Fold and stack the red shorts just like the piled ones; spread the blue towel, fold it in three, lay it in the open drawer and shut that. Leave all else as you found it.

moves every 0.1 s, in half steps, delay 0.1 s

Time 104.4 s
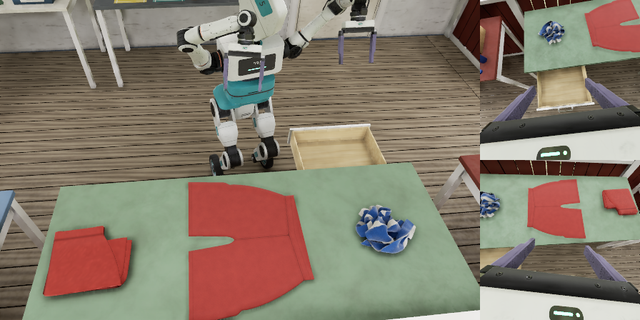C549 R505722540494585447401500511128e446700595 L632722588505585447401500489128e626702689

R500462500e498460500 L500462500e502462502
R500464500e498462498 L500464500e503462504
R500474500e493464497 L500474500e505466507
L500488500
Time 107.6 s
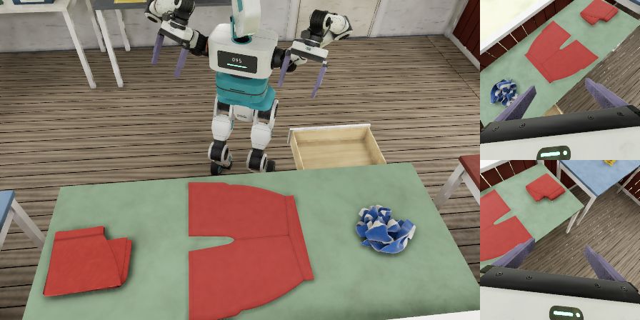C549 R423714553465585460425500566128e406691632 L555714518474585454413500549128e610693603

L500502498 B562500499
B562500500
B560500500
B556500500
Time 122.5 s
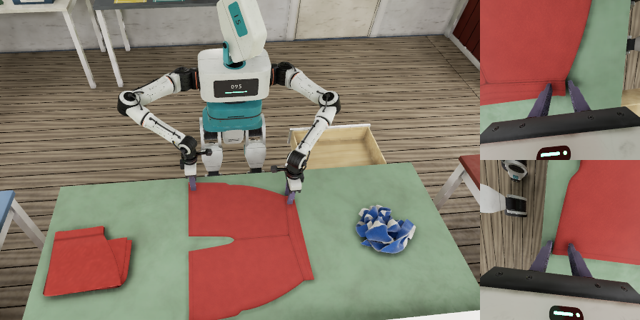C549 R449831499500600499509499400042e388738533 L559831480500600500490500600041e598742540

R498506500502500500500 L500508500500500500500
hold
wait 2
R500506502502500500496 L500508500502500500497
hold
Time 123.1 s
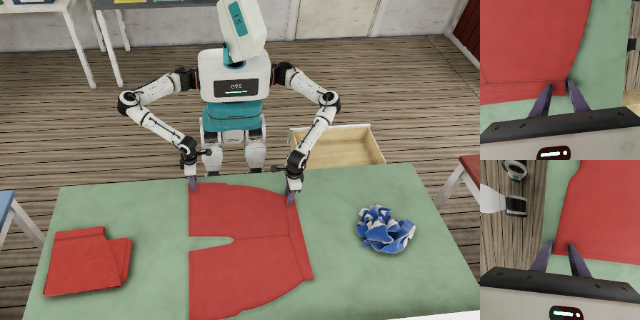C549 R449831499500600499509499400042e387738534 L559831480500600499490501600041e598742540

R498506500502500500492 L500508500502500500492
R498506502
hold
hold
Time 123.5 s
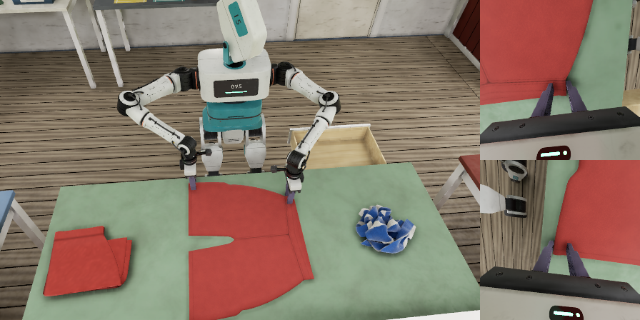C549 R449831499501600499509499400034e387738534 L559831480500600499490501600033e598742540

R498506502502500502495 L501508504502500500496
hold
hold
R498506502502500500495 L501508504502500500495
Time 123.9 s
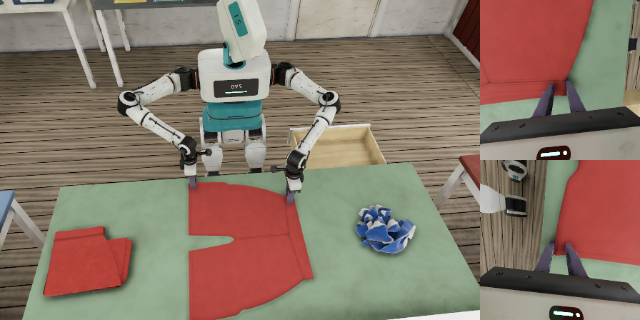C549 R449831499500600499509499400030e387738534 L559831480500600499490501600030e598742540

hold
hold
R498506502502500502495 L500508502504500499495
hold
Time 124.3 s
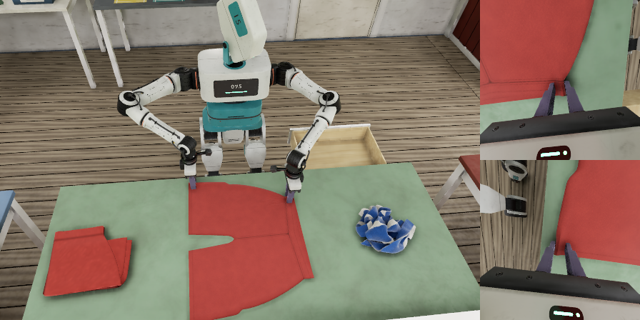C549 R449831499500600500510500400022e387738534 L559831480500600499490501600021e598742540

hold
L501508504
R498506502502500500495 L501508504502500500495
hold
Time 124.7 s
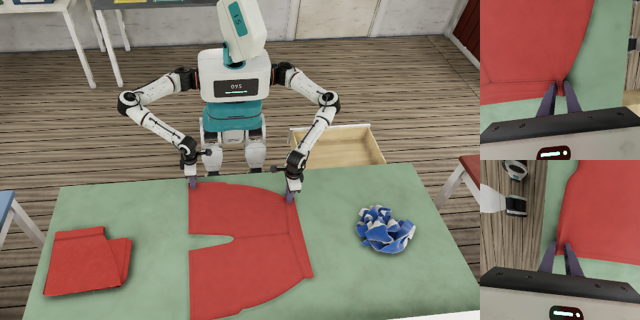C549 R449831499500600500510500400018e387738534 L558831480501600499490501600017e598742540

hold
hold
R498506502502500502494 L503508504502500502495
hold
L503508504502500500500
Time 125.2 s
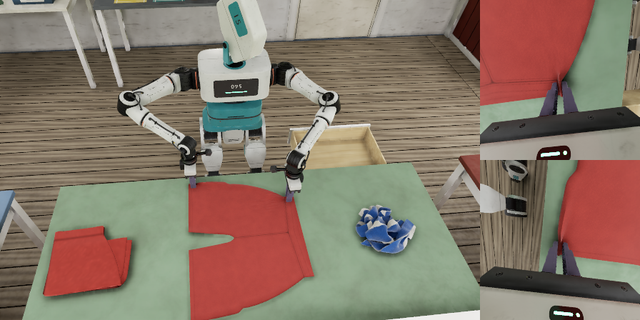C549 R449831499500600500510500400013e387738533 L558831480500600499490501600013e598742540

hold
R498506502500500500497 L503508504502500500496
R498506502500500500497
hold
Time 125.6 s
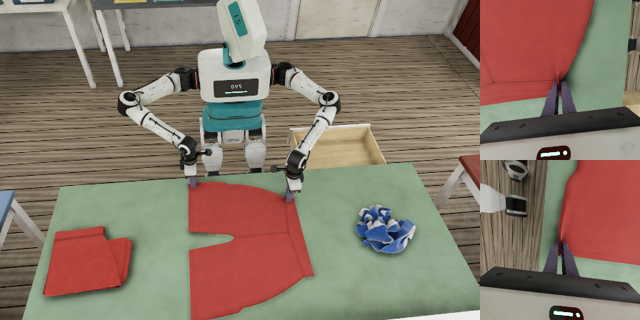C549 R449831499500600499510499401010e387738534 L558831480500600499490501600008e598742541

hold
R498506502502500500497 L503508504502500498497
hold
L502508502
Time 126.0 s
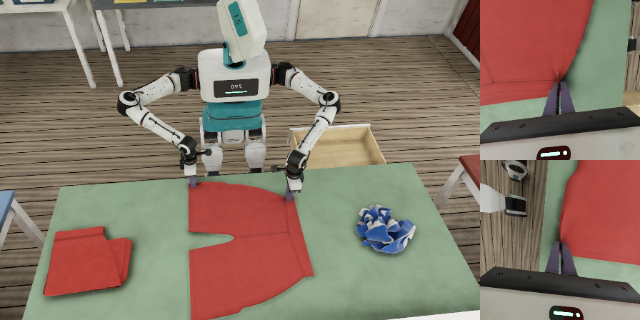C549 R449831499500600499510499401005e387738534 L558831480500600499490501600005e598742541

hold
hold
L502508502502500500490
hold
hold
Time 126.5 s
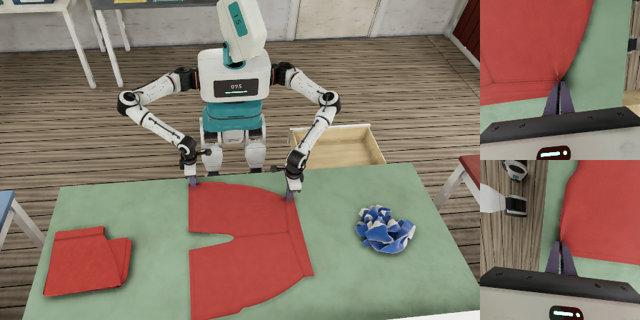C549 R449831499501600499510499401005e387739534 L558831480500600499490501600005e598742540

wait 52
R499484508502502502500 L501494510504500499500
R498460516e497476509 L501480518
R498448516502500502495 L499472522
R499450518 L499470522e510474511
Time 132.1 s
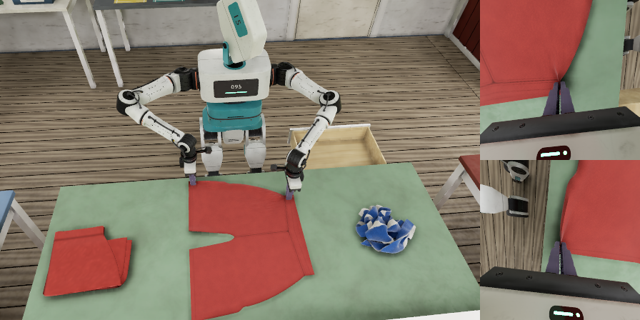C549 R449825501500600500509500400004e386735536 L558828482500600500490500600004e600740542

R499456518 L499472520
R498458516 L499474520
R498458516 L499476522
R499458518 L499476520
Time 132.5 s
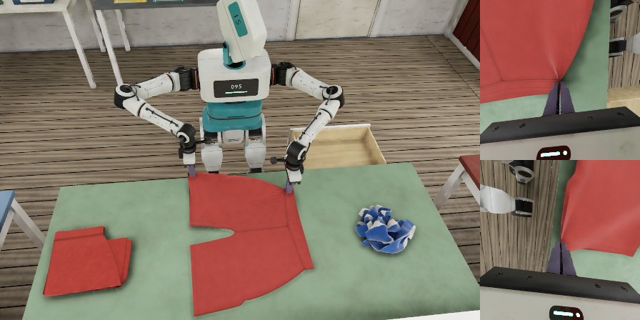C549 R449815505500600501509501400003e384731539 L558822487500600500490500600004e603735545

R498460516 L497476521
R498462516 L497476523
R498462516 L499478522
R498462514e494480513 L499478522
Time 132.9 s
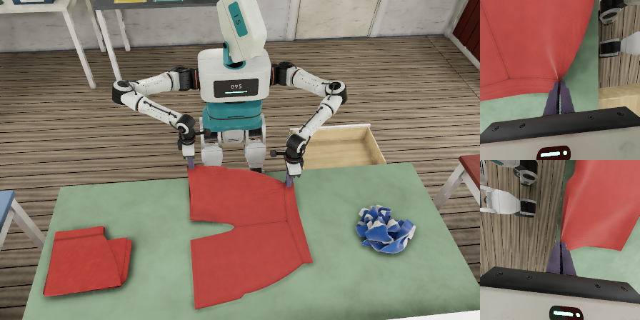C549 R448807508500600501509501400003e382729542 L558817492500600500490500600004e605732548

R498464514 L497478521
R498466516 L497480523
R497480523 L498488527
R498492529 L498494531
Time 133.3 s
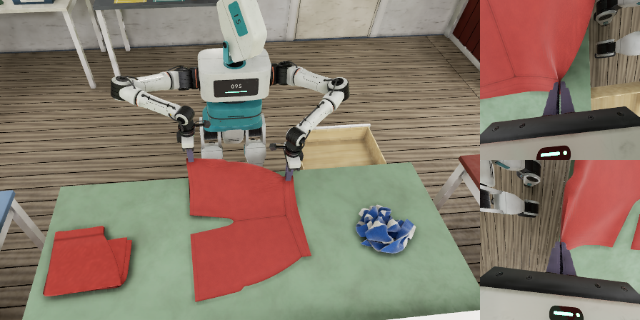C549 R448799512500600501509501400003e380726544 L557813497500600500490500600004e608730551

R497500533 L497500533
R497500533 L497500533
R497500533 L497500533
R497500535 L497500535e510492515
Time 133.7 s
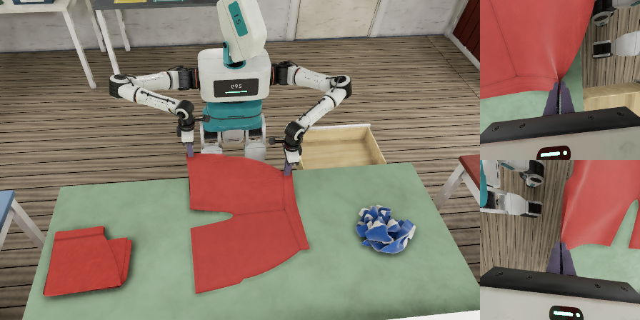C549 R447799519499600501509501400003e378727547 L556812504500600500490500600004e611730554

R497500535 L497500535
R497498535 L497500535
R495498535e490496516 L497500535
R495500535 L497500537
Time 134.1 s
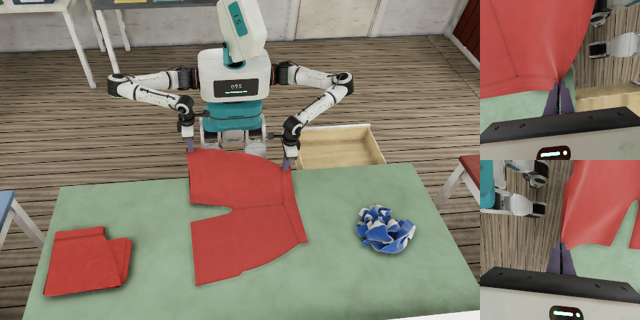C549 R447798527499600501509501400003e375727550 L556812512500600500490500600004e613729557

R497500537 L497500537
R497500537 L497500537
R497500537 L497498537
R496496531 L497496533
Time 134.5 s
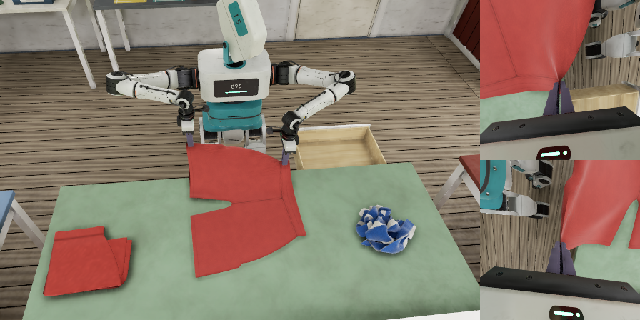C549 R446799534499600501509501400003e374727552 L555812519500600500490500600004e615729560

R498474502 L499484510
R502450471 L502472486
R505442455 L502466473e489482496
R505444451e519472491 L502468471e487480494
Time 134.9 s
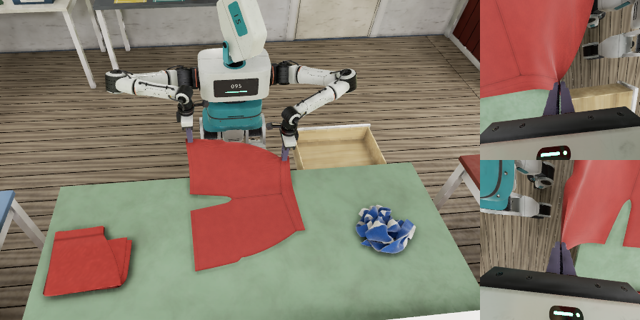C549 R446791533500600501509501400003e375725553 L555808520500600501490499600004e616727561

R504448447e521472489 L502470469
R504452445e522478485 L503472467
R506456443e524478482 L503474465
R506462445 L503476467
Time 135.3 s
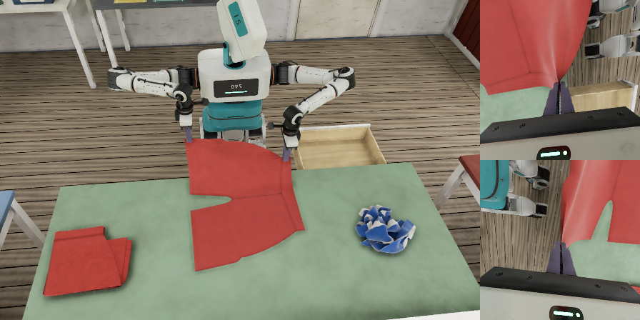C549 R447781523500600502510502400003e378720551 L555802514500600501490499600004e614725560

R503478465 L503486479
L501496494
R500498500
hold
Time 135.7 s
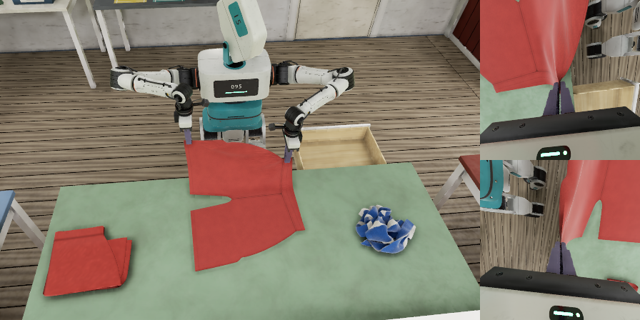C549 R448776515499600501510501400003e382718548 L556799510500600501490499600004e612724558

hold
hold
hold
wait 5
B502500500
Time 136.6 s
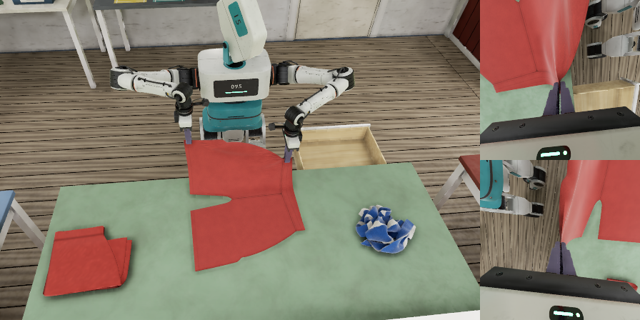C549 R448776515499600501509501400003e382718548 L556799510500600501490499600004e612724558

B511500500
B525500500
B540500500
B551500500
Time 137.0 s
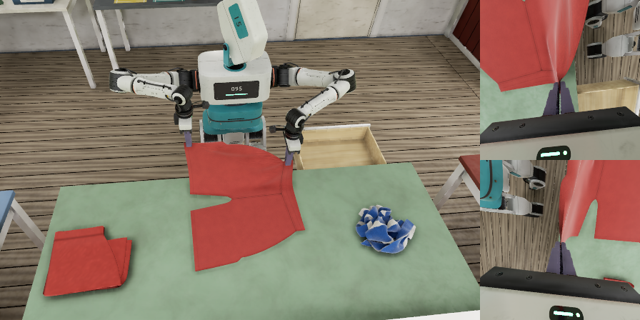C549 R449775509499600501509501400003e382718543 L556799503500600500490500600004e613724553

B557500500
B558500500
B556500500
B549500500
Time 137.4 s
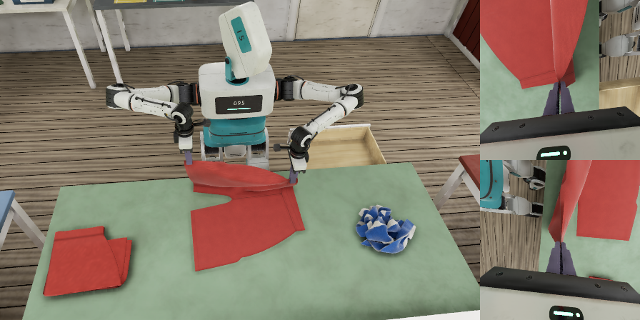C549 R451776480499600501509501400003e385718513 L559799475500600501490499600004e616724523

B539500500
B526500500
B512500500
hold
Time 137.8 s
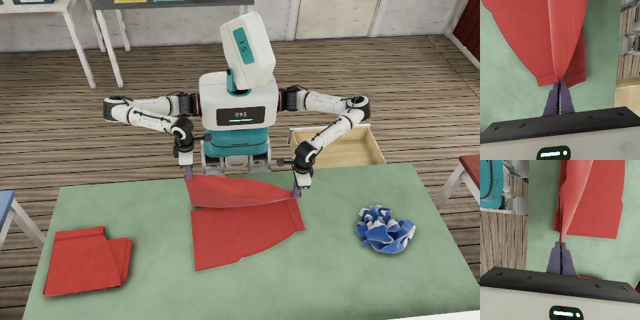C549 R453776467499600502509502400003e387718501 L561799462500600501490499600004e617724511

hold
hold
hold
hold
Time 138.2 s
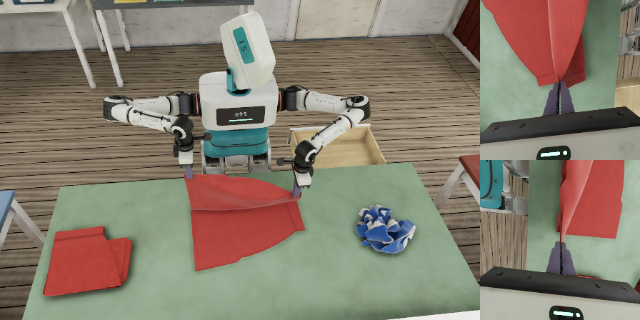C549 R453776468499600501509501400003e387718501 L561799463500600501490499600004e617724511

hold
hold
hold
hold
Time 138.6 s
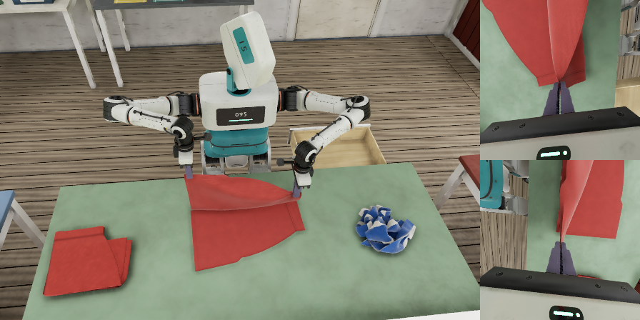C549 R453776468499600501509501400003e387718501 L561799462500600501490499600004e617724511

hold
hold
hold
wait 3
R504506473 L503506495504498501500
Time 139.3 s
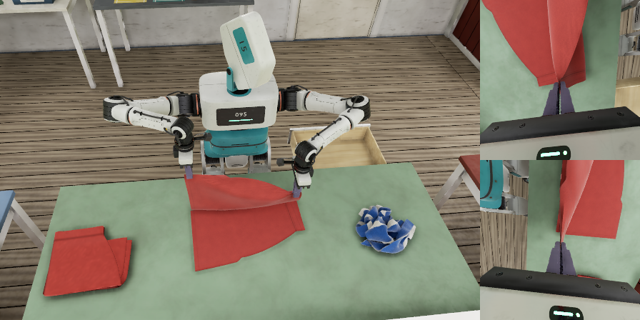C549 R453776468499600501509501400003e387718501 L561799462500600501490499600004e617724511

R510512444500498500500 L504514489510498501500
R512516433 L506518485512498500500
R511516436498498498500 L504518487512496500500
R509514438496498499500e525500476 L504514489510496501500
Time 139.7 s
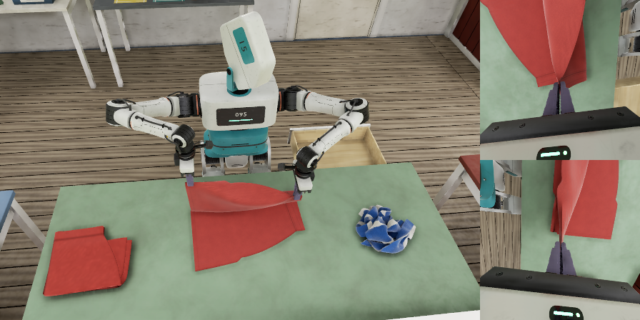C549 R455778456499600502510502401003e392719494 L562802460500600508489492599004e614726507

R511514438e529498476 L504516489510498501500
R512522442e528506474 L506518487510498501500
R508532446498498500500e524512474 L506520487508498501500
R508534448e524512474 L504518487508500501500
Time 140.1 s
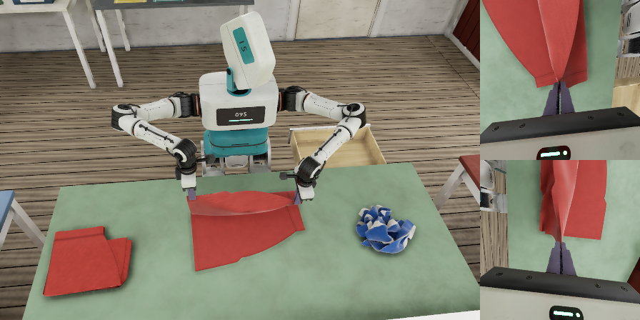C549 R457783443500600501512501401003e399720488 L563806457499599516487484598004e612729503

R509532450 L504520489508500501500
R509532450 L504520487508500501500
R509534450500498500500 L504520487508500501500
R509534450 L504518487508500501500
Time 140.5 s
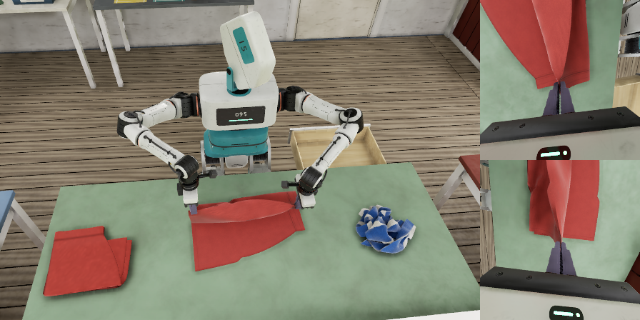C549 R459790432500600501512501401003e405724482 L564810455498597522487478597004e608732499

R509534450 L504520487510500501500
R508536456 L502518490508500501500
R507540463498498500500e524516484 L503518491506500501500
R505540465e526516484 L503518493506500501500
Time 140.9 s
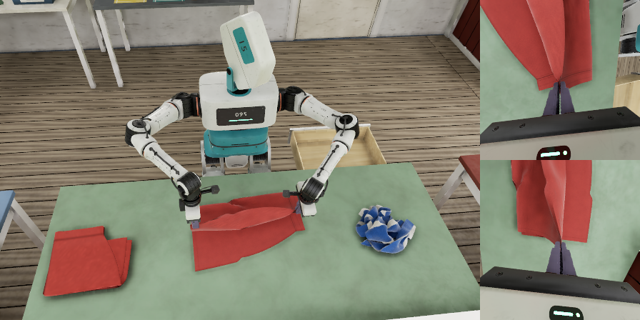C549 R461799422500600501513501401003e412728477 L564814452497596529487471595004e605735495

R507542463e526524484 L503518493506500499500
R507542463e526528484 L503518491506500499500
R507542465498498498500e526526484 L503518491508500501500
R507542465e530526483 L503518493508500501500
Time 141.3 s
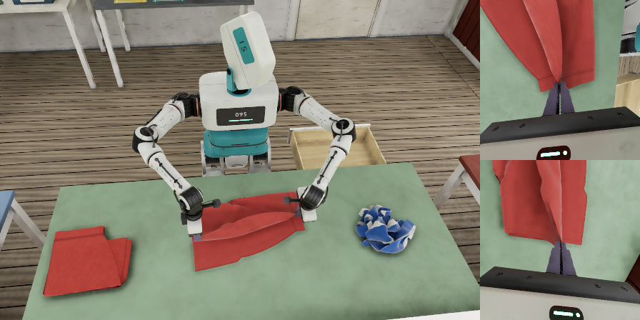C549 R462808414500600501514501401003e418734473 L565818450497594534487466593004e601739492

R507540465 L503518493506500501500
R504534473 L503514493504500499500
R503530481 L499512496504500499500
R502526486 L500510498
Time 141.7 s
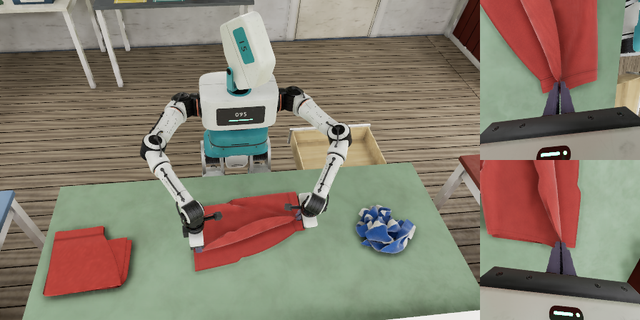C549 R464816408500600500515500401003e424740470 L565822449496592538487462591004e598742490

R502526486 L500512500502500500500
R502526486 L502512498504500501500
R502526486 L502512498
R502528486 L500512498504500499500
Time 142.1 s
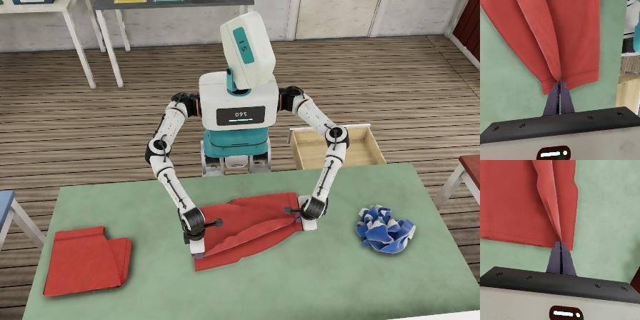C549 R464821405500600500515500401003e427743469 L565824449496592540487460591004e596744489

R502526488 L500510500
R501516492 L500506500502500500500
hold
L500500500
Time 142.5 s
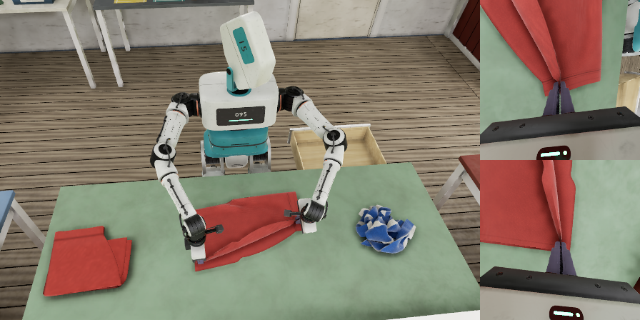C549 R464826402500600500515500401003e431747468 L565826449496591542487458590004e595746488

hold
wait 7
R497502496 L500502498
R495502493500498502500 L501502496
R493504491 L501502494
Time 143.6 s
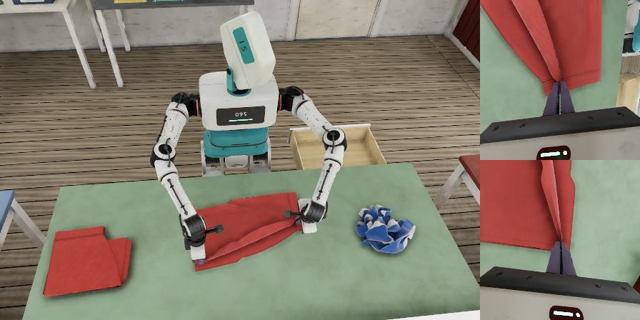C549 R464826402500600500515500401003e431747468 L565826448496591542487458590004e595746488

R493504491500500500510 L501502494500502500510
R495502493500500500507 L501502494500502500505
R499500492500500502517 L501500494500500500515
R501500492 L501498494
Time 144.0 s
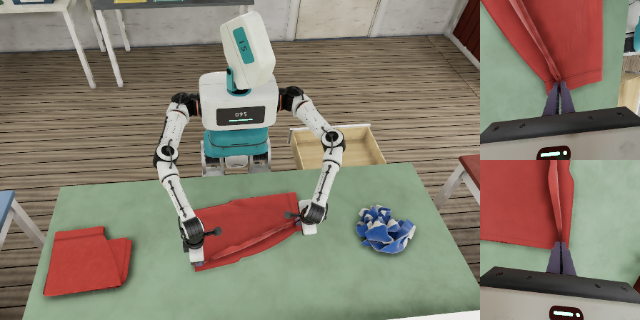C549 R463827400500600501515501401003e434749468 L566827447496591542488458590015e593747487

R501500494498500500526 L501498494500500500514
R501500496 L501496492
R499498494500500500508 L501494490500500500508
R501498496 L500494488
